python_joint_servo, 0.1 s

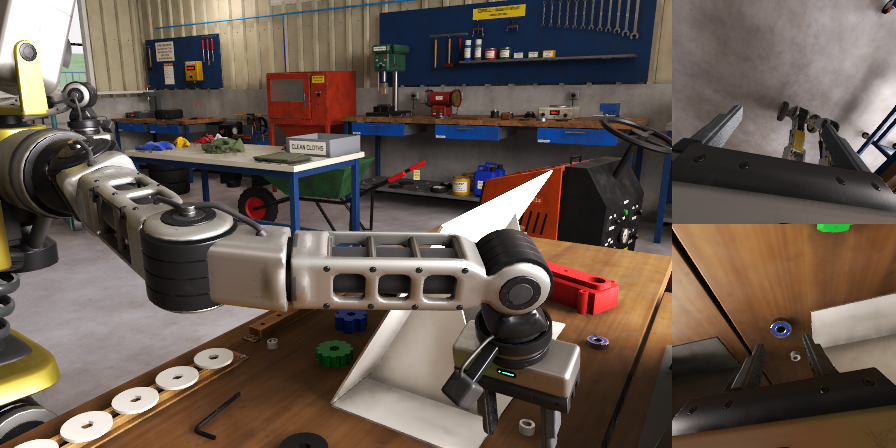R joints 113 109 -109 56 -82 78 -57, 209 -745 47, 31 2 -95, -6 100 0, 52. L joints 123 79 -104 123 -75 102 -125, 330 329 186, 0 0 -100, 18 -98 0, 110. Torso joints 379. Base. Camera -316 -921 412, 76 61 -25, 62 -78 -2
right.servo_j([1.967, 1.894, -1.904, 0.972, -1.438, 1.359, -0.989])
right.gripper.move(0.052)
left.servo_j([2.145, 1.387, -1.818, 2.141, -1.309, 1.777, -2.187])
left.gripper.move(0.110)
torso.move(0.379)
base.move(0.000, 0.000, 0.000)

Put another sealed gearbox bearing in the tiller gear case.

right.servo_j([1.969, 1.895, -1.930, 0.970, -1.426, 1.337, -0.985])
